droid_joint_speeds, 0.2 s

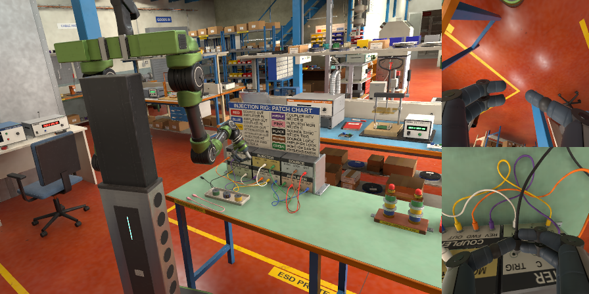R joints 1 7 94 -36 -95 -80, 546 -287 144, 24 6 -97, 19 98 10, 3, tips 0 -8 126, 12 12 130, -12 13 131. L joints 2 -18 116 -43 -99 -68, 372 319 135, 25 11 -96, -42 91 0, 27, tips 0 23 129, 12 -21 131, -12 -21 131. Torso joints 816. Base. Camera -1069 -805 838, 88 35 -33, 34 -94 -9

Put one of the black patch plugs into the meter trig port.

[0.03, 0.13, -0.31, 0.01, 0.17, 0.09, 1.00, 0.000, 0.000, 0.000, 0.000, 0.000, 0.000, 0.000, 0.000, 0.000, 0.00, 0.00, 0.00, 0.00, 0.00, 0.00, 0.79, 0.000, 0.000, 0.000, 0.000, 0.000, 0.000, 0.000, 0.000, 0.000, 0.000, 0.000, 0.000, 0.00]
